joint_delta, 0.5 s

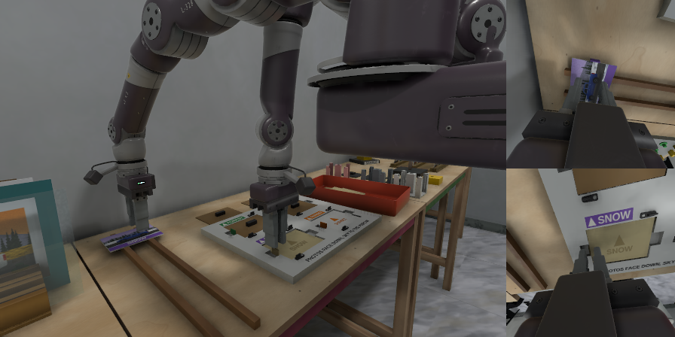R joints -52 57 17 99 -2 6 54, 283 94 45, 0 -1 -100, 0 -100 1, 14. L joints 8 79 7 51 0 44 -98, 582 260 46, -1 0 -100, -100 1 1, 34. Torso joints 765. Base. Camera -60 475 300, 71 -67 -20, -69 -72 -3

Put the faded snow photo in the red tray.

R497521502483502494501500 B500500500
